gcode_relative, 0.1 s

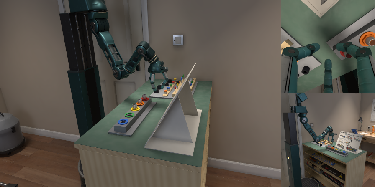R 510 -102 976, 0 0 -100, -90 -44 0, 43, tips 0 -30 152, 26 15 152, -26 15 153. Base. Camera 905 -1141 1332, -41 85 -33, 91 42 -7

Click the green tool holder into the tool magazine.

G91 G1 X7.0 Y22.0 Z0.2 A-0.2 B0.0 C0.7 S43.4
